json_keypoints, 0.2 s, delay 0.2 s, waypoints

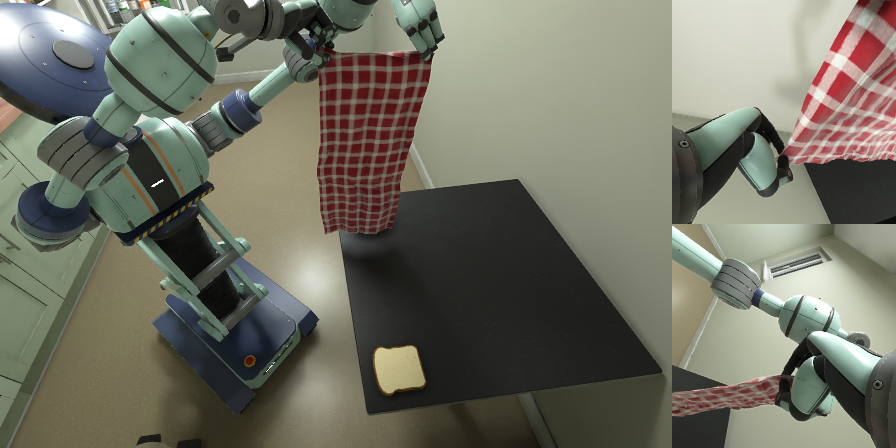R 467 308 578, 53 46 -72, -39 88 28, 0, tips 17 37 106, 19 50 108, 6 45 63, -10 43 56. L 600 435 561, 34 36 -87, -71 71 1, 0, tips 17 -37 106, 19 -51 108, 7 -44 66, -10 -42 59. Camera 884 -186 826, -44 50 -75, 78 62 -5
{"right": {"points": [403.9, 253.3, 663.6, 470.9, 299.4, 574.8, 463.1, 316.9, 580.3], "thumb": [17.2, 36.9, 106.4], "index": [19.3, 50.1, 108.1], "middle": [6.3, 44.9, 62.7], "ring": [-10.0, 42.9, 55.7]}, "left": {"points": [558.9, 392.0, 665.3, 592.6, 442.0, 561.1, 606.8, 427.9, 560.9], "thumb": [17.1, -37.1, 106.1], "index": [19.1, -51.5, 107.7], "middle": [6.6, -44.4, 65.8], "ring": [-9.8, -42.0, 58.6]}}

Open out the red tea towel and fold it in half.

{"right": {"points": [405.2, 252.6, 663.4, 472.3, 298.5, 574.6, 464.3, 316.5, 580.2], "thumb": [18.5, 44.7, 102.7], "index": [21.2, 42.3, 103.0], "middle": [6.3, 44.9, 63.3], "ring": [-10.1, 42.9, 55.6]}, "left": {"points": [559.3, 392.4, 666.1, 593.3, 442.6, 562.0, 607.5, 428.4, 561.8], "thumb": [18.1, -41.3, 104.0], "index": [20.2, -47.7, 105.7], "middle": [6.6, -44.2, 64.5], "ring": [-9.9, -41.9, 58.0]}}
